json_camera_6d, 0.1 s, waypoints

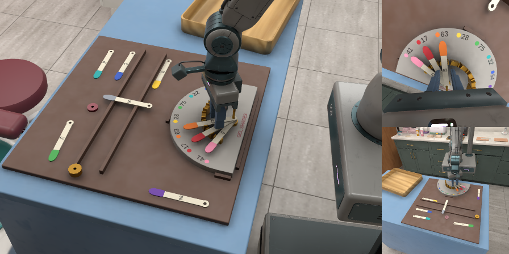R 59 -20 1032, -1 70 71, -26 -69 67, 26. Camera 1657, 2 -70 -71
{"arm": {"position": [0.059, -0.020, 1.032], "rotation": [-0.965, 0.178, -0.193, -0.262, -0.690, 0.674], "gripper": 0.026}}

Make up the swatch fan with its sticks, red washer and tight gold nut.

{"arm": {"position": [0.059, -0.026, 1.026], "rotation": [-0.967, 0.172, -0.187, -0.254, -0.696, 0.672], "gripper": 0.026}}
